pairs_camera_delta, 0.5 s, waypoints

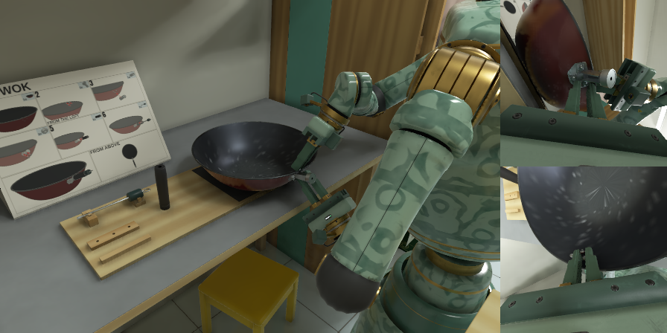R 115 -3 882, -53 79 30, 44 -4 90, 8. L 130 27 883, -54 -80 26, 66 -59 -46, 12. Base. Camera 537, 1 -87 -50

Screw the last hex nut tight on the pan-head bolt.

R: position x=+1 y=+0 z=+0 rotation rx=+0.0 ry=+0.4 rz=+0.3 grip=-3 | L: position x=+0 y=-1 z=-1 rotation rx=+6.5 ry=+10.2 rz=-3.0 | base forward=+0 left=+0 turn_left=+0.0
